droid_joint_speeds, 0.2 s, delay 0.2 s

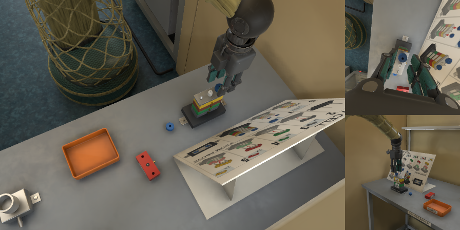R joints 132 -11 11 65 -1 -66 -64, 913 4 158, 0 0 -100, 98 -18 1, 38. Torso joints 538. Camera 1111 -379 760, -30 32 -90, 63 78 7

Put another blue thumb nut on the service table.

[-0.02, -0.01, 0.00, 0.00, -0.01, 0.01, 0.00, 0.66, 0.000]
